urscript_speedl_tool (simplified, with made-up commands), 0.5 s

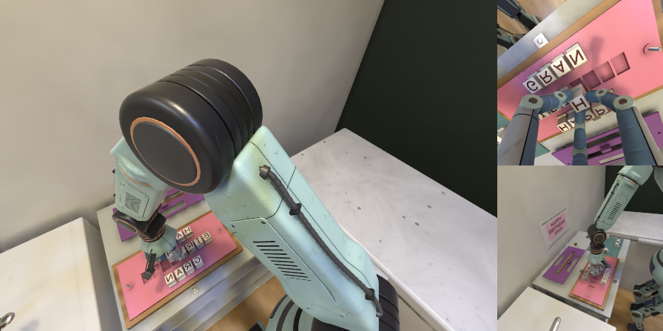R -244 651 236, -1 100 0, -89 -1 45, 24, tips 0 -21 145, 16 9 145, -18 10 146. Base. Camera 1544, 0 73 68, 100 0 0

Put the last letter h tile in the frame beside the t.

speedl(in_tool([0.000, -0.001, 0.014, 0.03, 0.00, -0.03]), a=5)
rq_move(240)
set_thumb([0.000, 0.000, 0.000])
set_index([0.000, 0.000, 0.000])
set_middle([0.000, 0.000, 0.000])
set_base([0.000, 0.000, 0.000])
